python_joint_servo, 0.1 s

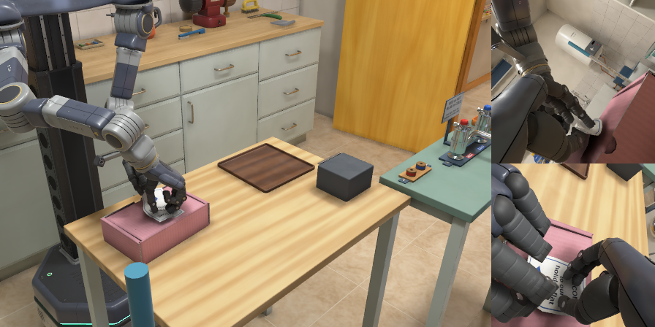R joints 15 77 -70 33 88 -75 -59, 650 -130 86, -5 -18 -98, 31 93 -19, 21, tips 16 28 125, 24 64 126, 7 63 124, -9 41 66, -21 39 59. L joints -69 25 45 76 -30 -5 -7, 587 -132 106, 81 -15 -57, -43 51 -75, 18, tips 14 -31 123, 25 -66 125, 6 -62 125, -10 -41 61, -22 -40 54. Torso joints 560. Base. Camera 1469 -687 741, -61 63 -48, 71 70 1
right.servo_j([0.259, 1.342, -1.220, 0.575, 1.542, -1.309, -1.031])
right.gripper.move(0.021)
right.move_thumb(0.016, 0.028, 0.125)
right.move_index(0.024, 0.064, 0.126)
right.move_middle(0.007, 0.063, 0.124)
right.move_ring(-0.009, 0.041, 0.066)
right.move_little(-0.021, 0.039, 0.059)
left.servo_j([-1.212, 0.442, 0.777, 1.326, -0.529, -0.084, -0.126])
left.gripper.move(0.018)
left.move_thumb(0.014, -0.031, 0.123)
left.move_index(0.025, -0.066, 0.125)
left.move_middle(0.006, -0.062, 0.125)
left.move_ring(-0.010, -0.041, 0.061)
left.move_little(-0.022, -0.040, 0.054)
torso.move(0.560)
base.move(0.000, 0.000, 0.000)

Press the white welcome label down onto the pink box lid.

right.servo_j([0.252, 1.334, -1.223, 0.556, 1.539, -1.306, -1.043])
right.gripper.move(0.026)
right.move_thumb(0.015, 0.029, 0.125)
right.move_index(0.025, 0.070, 0.127)
right.move_middle(0.007, 0.070, 0.127)
right.move_ring(-0.010, 0.041, 0.066)
left.servo_j([-1.207, 0.442, 0.773, 1.321, -0.527, -0.086, -0.126])
left.gripper.move(0.029)
left.move_thumb(0.016, -0.019, 0.124)
left.move_index(0.024, -0.064, 0.125)
left.move_middle(0.006, -0.063, 0.125)
left.move_ring(-0.010, -0.041, 0.064)
left.move_little(-0.021, -0.040, 0.056)
